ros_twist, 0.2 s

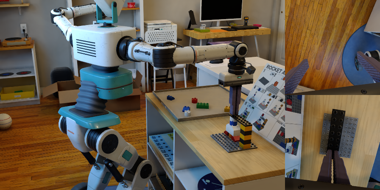R 207 -662 125, 1 0 -100, -89 45 -1, 5. L 382 505 237, 0 0 -100, 0 -100 0, 128. Base. Camera -940 -1389 640, 63 71 -32, 74 -67 -3

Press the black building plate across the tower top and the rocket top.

right_twist: {linear: {x: 0.000, y: 0.000, z: 0.050}, angular: {x: 0.00, y: 0.00, z: 0.00}}
right_gripper: {position: 0.008}
left_twist: {linear: {x: 0.000, y: 0.000, z: 0.000}, angular: {x: 0.00, y: 0.00, z: 0.00}}
left_gripper: {position: 0.128}
cmd_vel: {linear: {x: 0.000, y: 0.000}, angular: {z: 0.00}}
